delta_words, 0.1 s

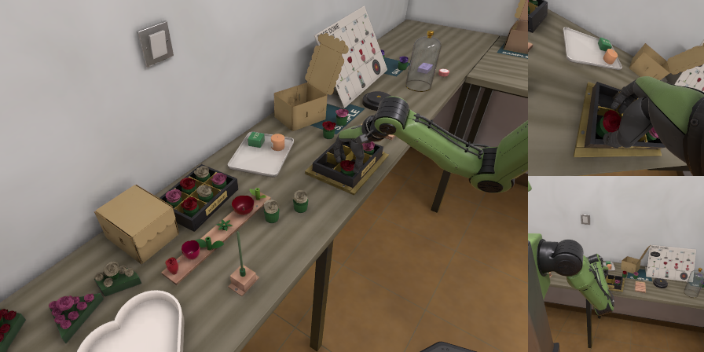R 209 662 856, 0 100 -1, -50 1 86, 49, tips 15 15 125, 24 78 125, 6 79 125, -10 40 66. Base. Camera 723, -2 63 77, 100 4 0

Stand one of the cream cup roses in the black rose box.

R left 1 up 3 near 1 tipaway 0 open 1t500500500i500500500m500500500r500500499
